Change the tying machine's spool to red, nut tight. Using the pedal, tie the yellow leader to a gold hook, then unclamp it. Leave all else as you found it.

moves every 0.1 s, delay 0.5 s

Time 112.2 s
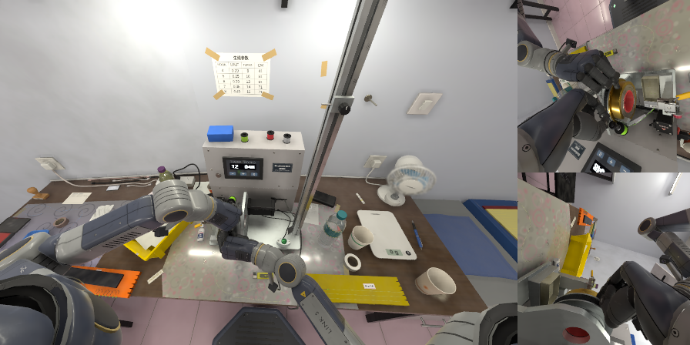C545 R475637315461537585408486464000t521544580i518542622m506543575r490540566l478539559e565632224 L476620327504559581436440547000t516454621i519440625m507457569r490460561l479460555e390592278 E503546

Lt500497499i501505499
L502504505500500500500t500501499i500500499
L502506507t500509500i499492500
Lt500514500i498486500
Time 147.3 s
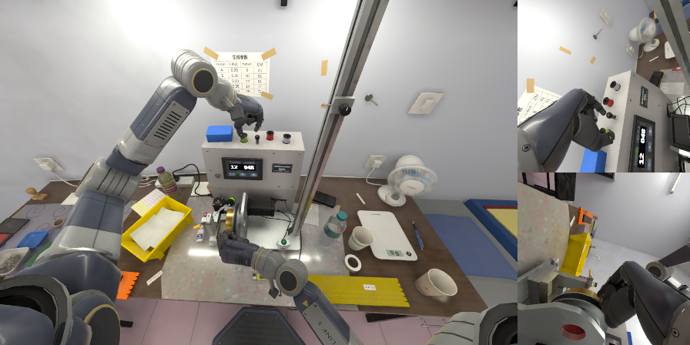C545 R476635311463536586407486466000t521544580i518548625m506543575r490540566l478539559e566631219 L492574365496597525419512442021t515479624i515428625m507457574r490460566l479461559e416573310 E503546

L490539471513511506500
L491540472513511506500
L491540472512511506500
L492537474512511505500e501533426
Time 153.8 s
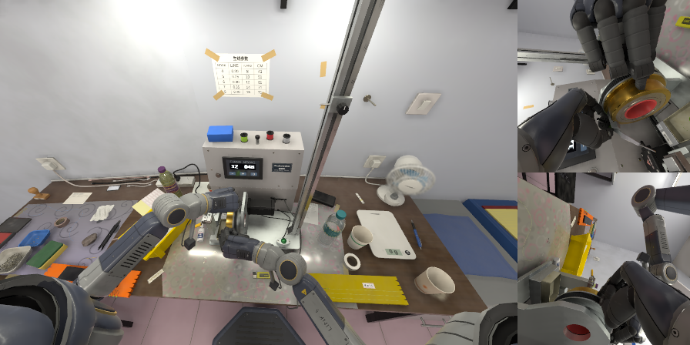C545 R475637316461537584408485464000t521544580i517547624m506543575r490540566l478539559e564633225 L475630342502572570400505498011t515472624i515436625m507455563r490458556l478458551e398614256 E503546

L500497496504500500500
R503503525i499504501 L500494494502501500500
R504502526 L500491491501501500500
L499490489502500500500
Ri499504501 L499488487
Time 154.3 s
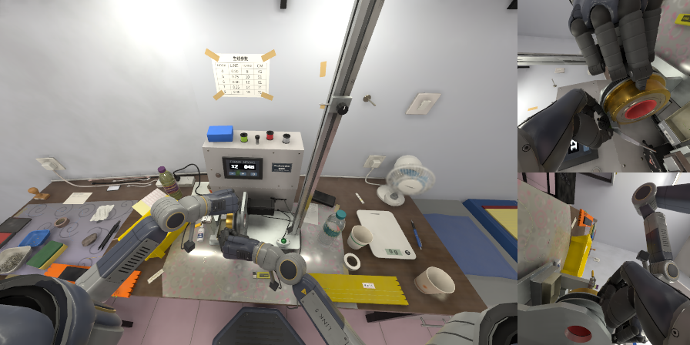C545 R475638316460537584408485463000t521544580i517547624m506543575r490540566l478539559e564633225 L475629341503568573400505499011t514472624i515436625m507455563r490458556l478458551e398615254 E503546

Ri499506502 L499488487501500499500
Ri498507502 L499490490501500500500
Ri498506502 L500494496501500500500
Ri499505502
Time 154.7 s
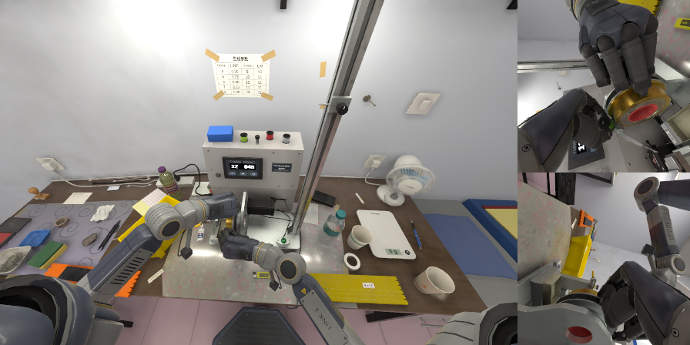C545 R475638316460538584408485463000t521544580i517547624m506543575r490540566l478539559e564633225 L475626337503565576400505500011t513472624i515436625m507455563r490458556l478458551e397615249 E503546

R502505526
Ri499502501
Ri499501500
Ri499502501 Lt507466485i506532485r500499500
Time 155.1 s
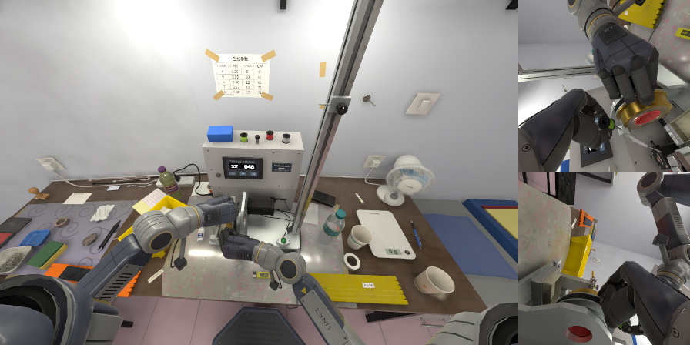C545 R475638316460537584408485463000t521544580i517548624m506543575r490540566l478539559e563633226 L475620330503562578400505500011t512472624i515436625m507455563r490458556l478458551e396614243 E503546

Ri499504501 L498503506
L498503507
Ri499504501 L498503508e502502500
Ri499505502 L498504509
Ri498506502
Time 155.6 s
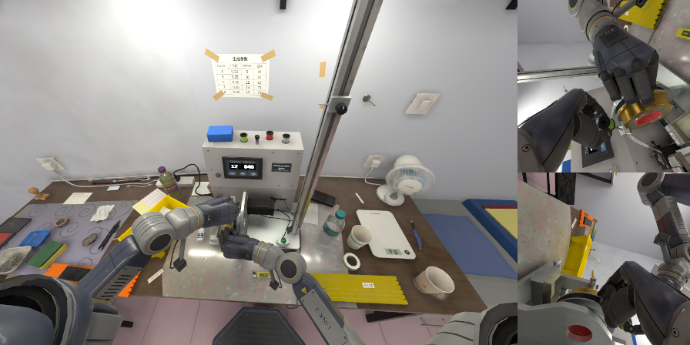C545 R475638316460537584408485463000t521544580i517547624m506543575r490540566l478539559e563633226 L475620330503562578400505500011t512472624i515436625m507455563r490458556l478458551e396613243 E503546

Ri499505502
Ri499503501 Lt508466486
hold
hold
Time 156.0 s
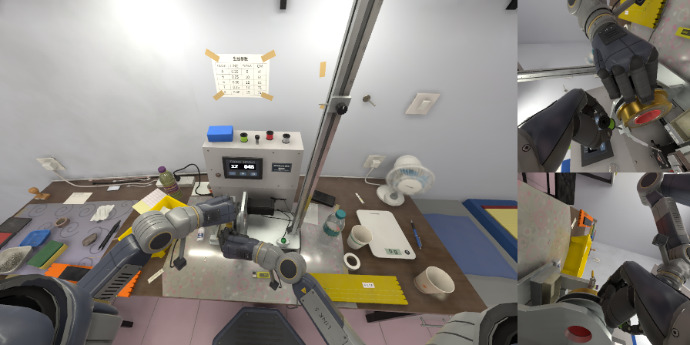C545 R475638316460537584408485463000t521544580i517548624m506543575r490540566l478539559e563633226 L475620331503562578400505500010t513471624i516436625m507455563r490457556l478458551e396614243 E503546

L499498501
L499493498498499500500
L499483504494496499500
L499473512490493497500
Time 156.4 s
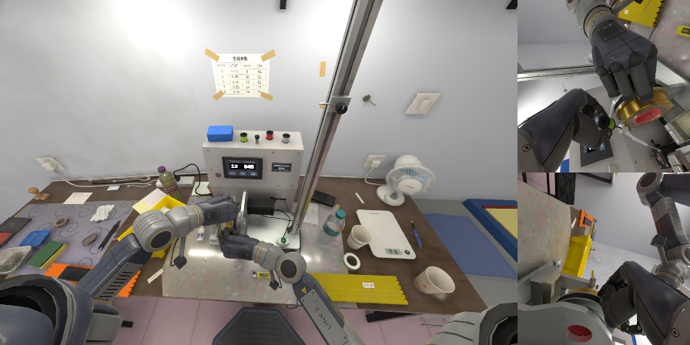C545 R475638316460537584408485463000t521544580i517548625m506543575r490540566l478539559e563633226 L475620331503562578400505500011t514471624i516436625m507455563r490457556l478458551e396614243 E503546

R502504522 L500468518487491496500
R502502518 L500467522485489495500
R501501513 L502466524485489495500
R501500508 L503467524486489495500
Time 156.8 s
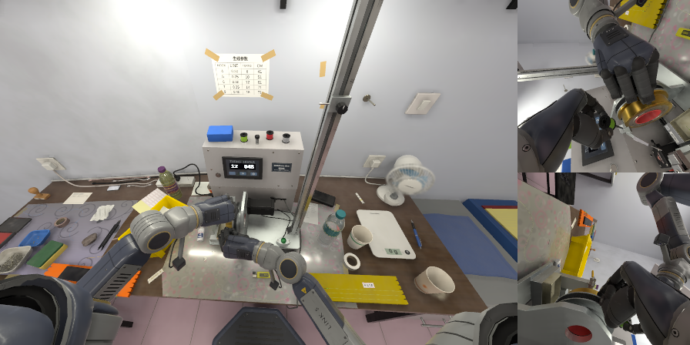C545 R475638316460537584408485463000t521544580i517547624m506543575r490540566l478539559e563633226 L475619330503563578400505499011t515471624i516436625m507455563r490457556l478458551e396614243 E503546

R500499502 L506469524487489496500
R500497495 L509471524487489496500e507461547
R500497494 L512474525486489495500e513462542
Ri500499500 L515476525487489495500
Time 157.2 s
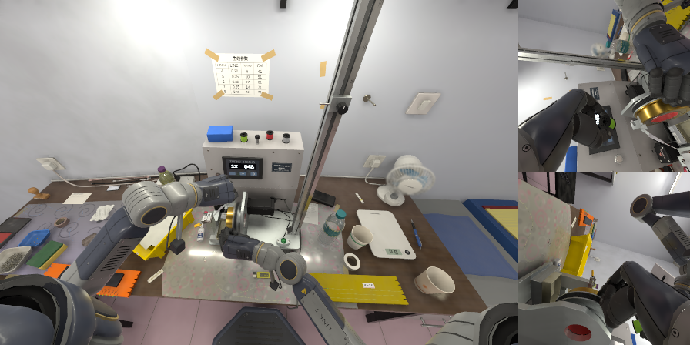C545 R475637316461537584408486464000t521544580i517548625m506543575r490540566l478539559e564632224 L475603335497578563402510483011t515471624i516436625m507455563r490457556l478458551e397607273 E503546

R500499496i500498499 L517478526487489496500
L519481528487489496500
Ri500499500 L520483529487489495500
Ri500498500 L520483530487489495500
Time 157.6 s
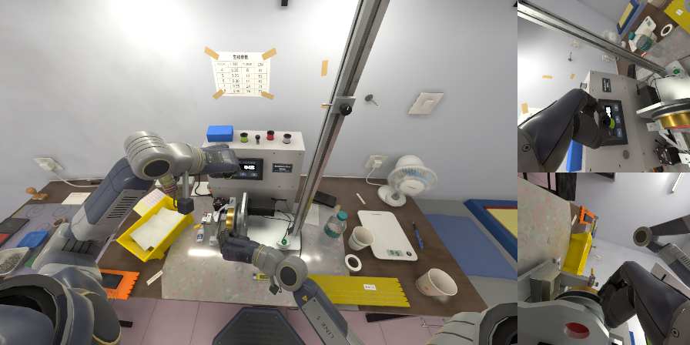C545 R476636313463537586407486466000t521544580i517550625m506543575r490540566l478539559e566632220 L477592341494588546406511467011t515471624i516436625m507455563r490457556l478458551e399595288 E503546

Ri500499500 L520483533487489496500
L519484536488490496500e531473519
L516490542491493497500e531476515
Ri500501500 L512496547496496498500e531477513
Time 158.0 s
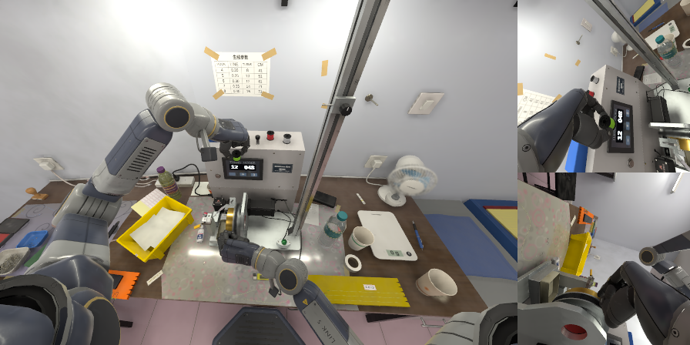C545 R476636312463536586407486466000t521544580i517548624m506543575r490540566l478539559e566631219 L484583353494597525414508449011t515471624i516436625m507455563r490457556l478458551e408581303 E503546

L509501549499498499500
L507503549t507466485
L505513537
Ri500502501 L503523521
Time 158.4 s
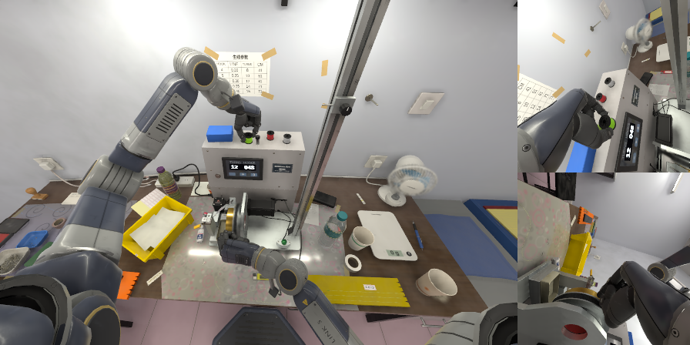C545 R476636312463536586407486466000t521544580i517547624m506543575r490540566l478539559e566631219 L493576367499600504424502435011t515471624i516436625m507455563r490457556l478458551e422570313 E503546

L500524509
L498517502
L498509500
L500503499
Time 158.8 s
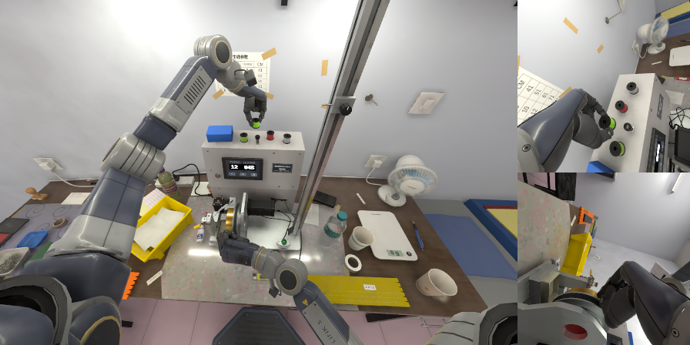C545 R476636312463536586407486466000t521544580i518546624m506543575r490540566l478539559e566631219 L497575389501600498427499432011t515471624i516436625m507455563r490457556l478458551e437560318 E503546

Lt502466485
hold
hold
hold
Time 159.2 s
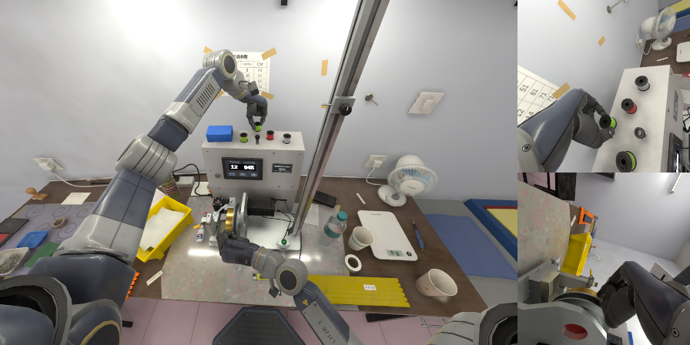C545 R476636312463536586407486466000t521544580i518547624m506543575r490540566l478539559e566631219 L498584395501600499427500432011t518471624i516436625m507455563r490457556l478458551e440563318 E503546

hold
L500498496
L501498495
L501498495
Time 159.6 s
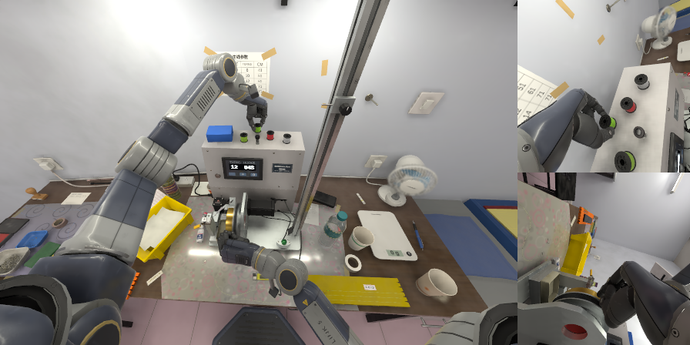C545 R476636312463536586407486466000t521544580i518548625m506543575r490540566l478539559e566631219 L498585395501600499427500432011t518471624i516436625m507455563r490457556l478458551e440564318 E503546

L500498496
hold
hold
L501504498
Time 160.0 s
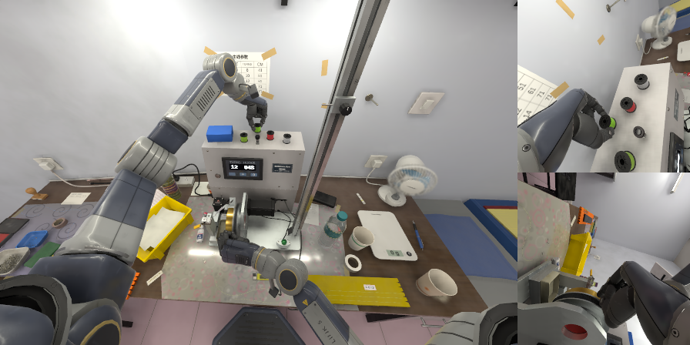C545 R476636312463536586407486466000t521544580i518548625m506543575r490540566l478539559e566631219 L498585394501600499427500432011t517471624i516436625m507455563r490457556l478458551e440564318 E503546

L501508498
L500506499
Lt502466486
hold
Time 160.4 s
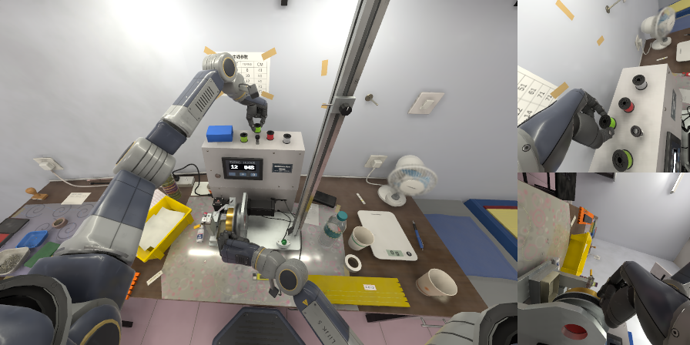C545 R476636312463536586407486466000t521544580i518548625m506543575r490540566l478539559e566631219 L498585393501600499427500432011t517471624i516436625m507455563r490457556l478458551e439564318 E503546

hold
L500500498
L500501498
L500502499
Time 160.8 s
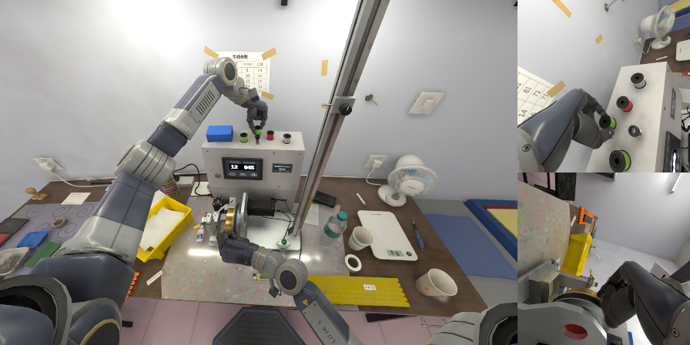C545 R476636312463536586407486466000t521544580i518548625m506543575r490540566l478539559e566631219 L498587393501600499427500432011t517471624i516436625m507455563r490457556l478458551e438566318 E503546

L500502499
L500503498
L500503498
hold
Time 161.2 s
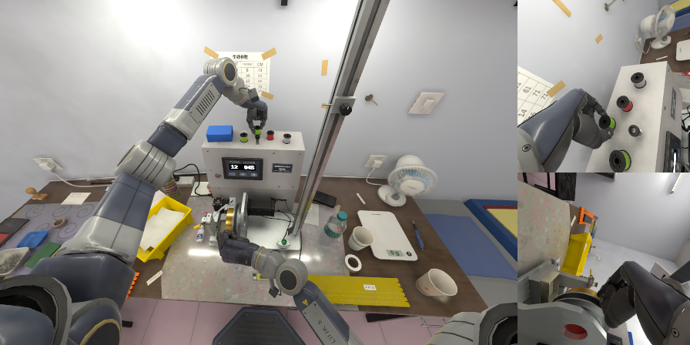C545 R476636312463536586407486466000t521544580i518548625m506543575r490540566l478539559e566631219 L498587393501600499427500432011t515471624i516436625m507455563r490457556l478458551e438566318 E503546

hold
L500502499t503482495i502517494
Lt501500500i500501500
Lt500501500i500499500
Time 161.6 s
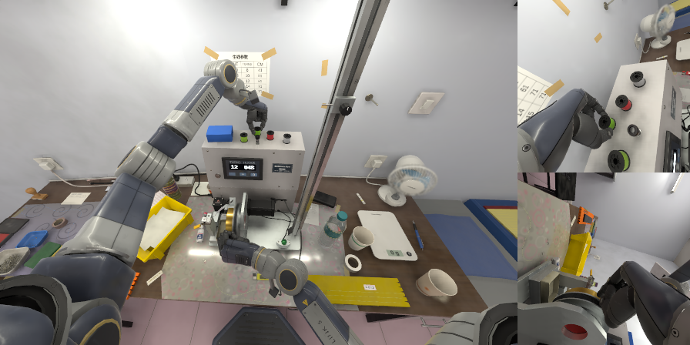C545 R476636312463536586407486466000t521544580i518548625m506543575r490540566l478539559e566631219 L498588393501600499427500432011t514471624i516436625m507455563r490457556l478458551e438567318 E503546

Lt500502500i500497500
Lt500503500i500497500
Lt500507500i500494500m500501503r500501502l500501501
Lt501505500m500501507r500500504l501503503
Li500497500m500502507r500501504l500501504
Lt501500500m499501507r500503504l500501503
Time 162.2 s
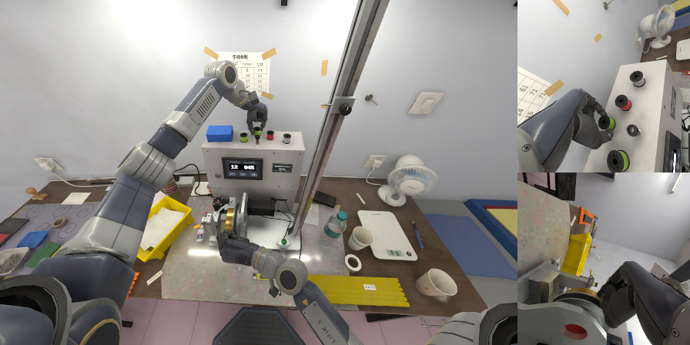C545 R476636312463536586407486466000t521544580i518548625m506543575r490540566l478539559e566631219 L498589393501600500427500432014t514474624i516434626m507455563r490457556l478458551e438567318 E503546

Li499500500m499500505r500502504l501501505
Lr500501505
Ll501500504
hold
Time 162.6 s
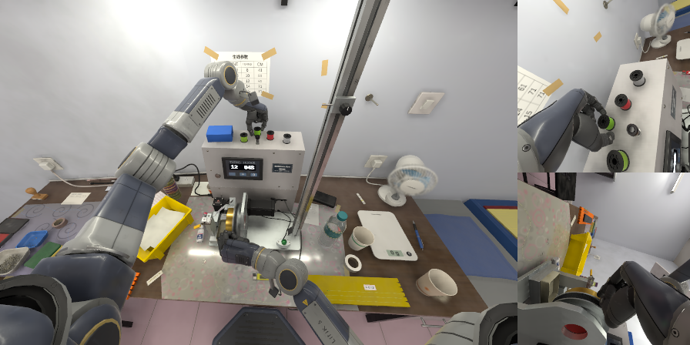C545 R476636312463536586407486466000t521544580i518548625m506543575r490540566l478539559e566631219 L498589393501600499427500432022t514479624i516428625m507456568r490458559l478460553e438567318 E503546

Lm500500501
hold
hold
L500495499
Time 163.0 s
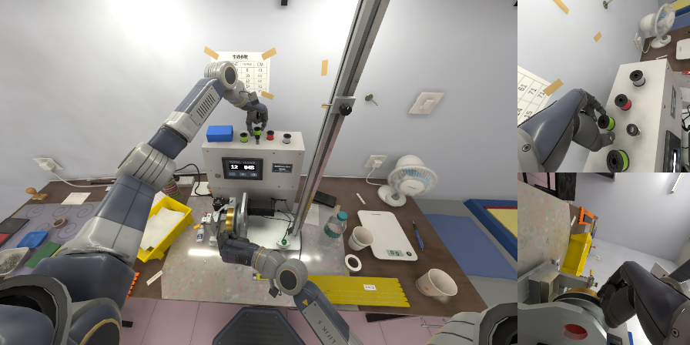C545 R476636312463536586407486466000t521544580i518548625m506543575r490540566l478539559e566631219 L498589393501600499427500432022t515479624i515427625m506457573r490460565l479461558e438567318 E503546

L501490498
L503483497500499500500
L507479495500497501500
L518485489500493501500e506490501
L527494484500489501500e505495500
L526500485500490501500
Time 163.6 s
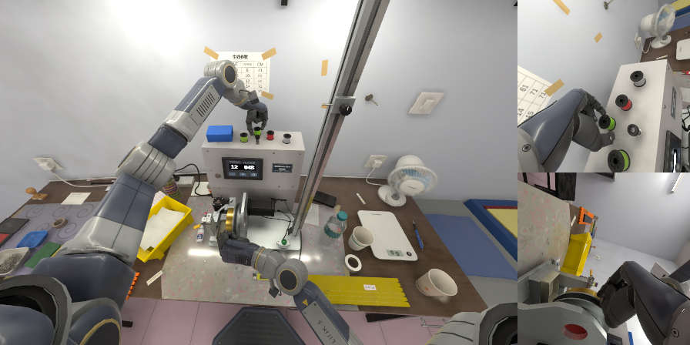C545 R476636312463536586407486466000t521544580i518548625m506543575r490540566l478539559e566631219 L498588393501600499427500432022t515479624i515427625m506457574r490460566l479461560e438567318 E503546

L519501488501493500500
L509500493501496500500
hold
hold
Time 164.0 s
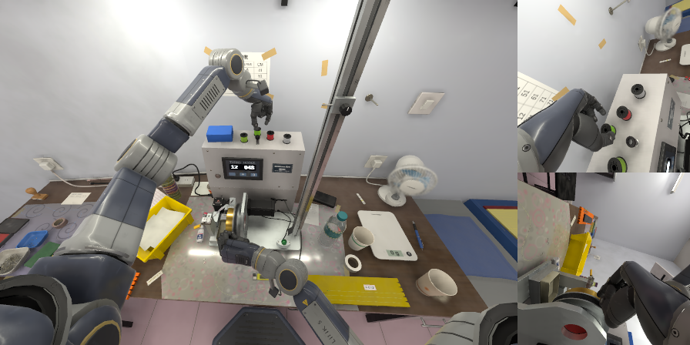C545 R476636312463536586407486466000t521544580i518548625m506543575r490540566l478539559e566631219 L504582390500600499432499427022t515479624i515427625m506457574r490460566l479461560e440563318 E503546

hold
L500504499
L500509499
L500511499
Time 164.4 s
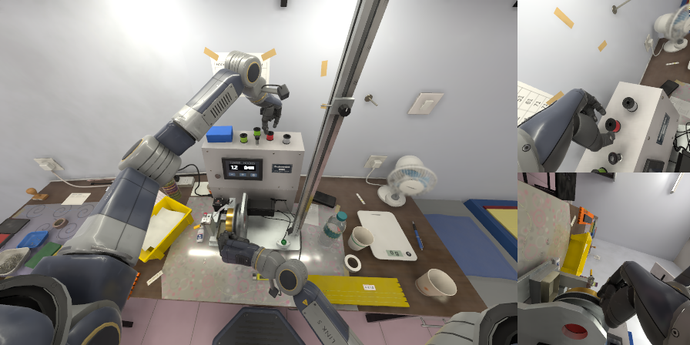C545 R476636312463536586407486466000t521544580i518548625m506543575r490540566l478539559e566631219 L511582387499600500439500420022t515479624i515427625m506457574r490460566l479461560e442563319 E503546

L500510499
L500510498
L500509498
L500506499
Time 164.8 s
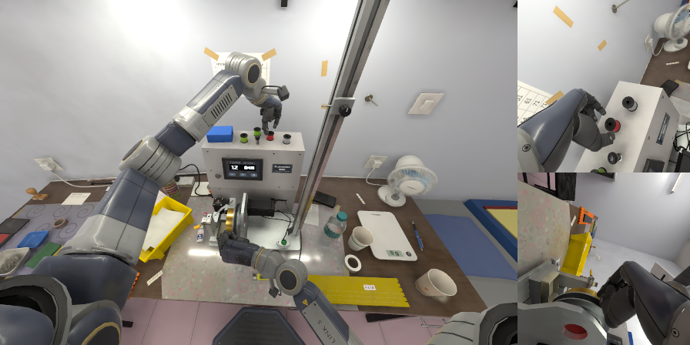C545 R476636312463536586407486466000t521544580i518548625m506543575r490540566l478539559e566631219 L511584387499600500439500421022t515479624i515427625m506457574r490460566l479461560e442564319 E503546

hold
hold
L500499498
hold
